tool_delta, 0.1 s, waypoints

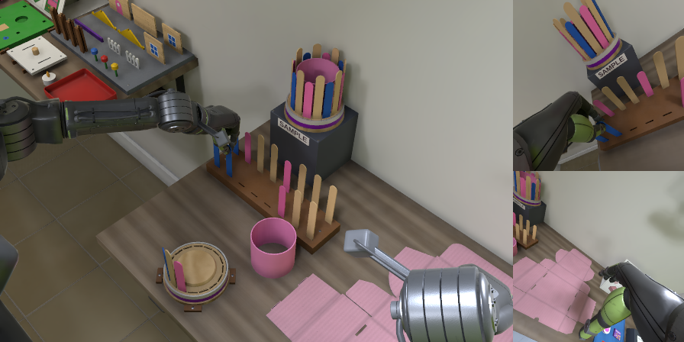R 218 616 321, 0 100 0, 71 0 70, 96, tips 15 -12 123, 21 106 124, 4 106 125, -13 107 122, -28 104 102. L -67 901 905, 6 99 8, -63 11 -77, 0, tips 15 -43 124, 17 -55 125, 6 -44 63, -10 -41 57, -22 -41 51. Base. Camera 1015, 0 73 68, 100 0 0

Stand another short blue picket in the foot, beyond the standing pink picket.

R500500500500500500500 L500501483500500501501t501491496i501510496m500499499r500500500l500500500 B500500500
